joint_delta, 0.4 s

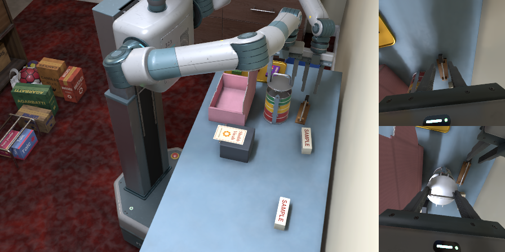R joints 108 -14 -102 87 -72 81 -9, 460 203 193, 3 -9 -100, 96 28 0, 78. L joints 100 67 -118 110 -77 55 -44, 541 344 72, 7 -36 -93, 98 19 0, 40. Torso joints 737. Base. Camera 903 -1087 1325, -39 57 -72, 85 53 -4

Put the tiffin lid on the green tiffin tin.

R488497493499492490503490 B500500500
